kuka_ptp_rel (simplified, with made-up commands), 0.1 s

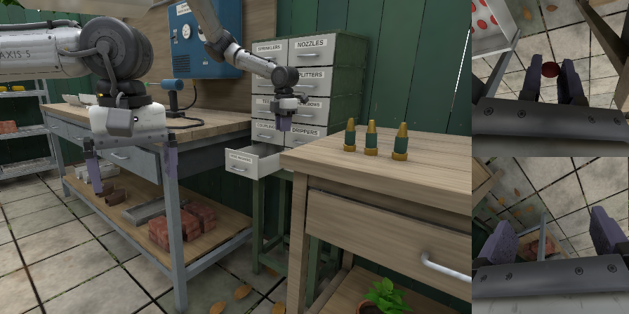R joints 38 9 -67 83 38 -92 63, 448 17 946, 0 0 -100, 0 -100 0, 94. L joints -51 34 32 106 48 -72 66, 103 565 911, -1 0 -100, 99 -12 -1, 23. Torso joints 560. Base. Camera 848 -24 1084, -85 45 -29, 47 88 -1

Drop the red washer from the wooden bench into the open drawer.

R: PTP_REL {A1 0.05, A2 -0.01, A3 0.03, A4 0.11, A5 0.04, A6 -0.12, A7 0.05}
L: PTP_REL {A1 -1.45, A2 -2.47, A3 0.43, A4 -0.54, A5 -0.56, A6 2.20, A7 1.83}
L: GRIP(14.9)
SET_torso({t1 -1.0})
